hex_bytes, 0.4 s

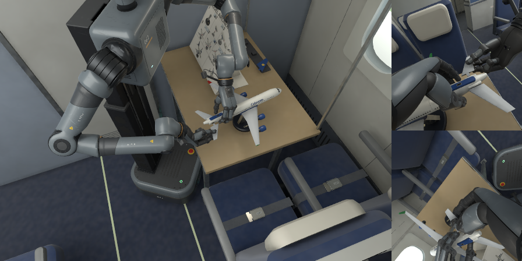R 15 946 603, 93 8 36, -6 99 -9, 0, tips 17 39 123, 24 54 124, 6 53 125, -14 43 57. L 46 942 688, -30 94 -16, -45 1 89, 38, tips 17 -19 124, 26 -73 125, 6 -73 125, -13 -40 67. Base. Camera 1939, -5 84 55, 100 6 0

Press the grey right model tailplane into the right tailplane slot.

800800800800800800FFF800800800800800800800800800800800800800800800800800800B2A8017C57FB80582A7F88007F57FF800800800800800800
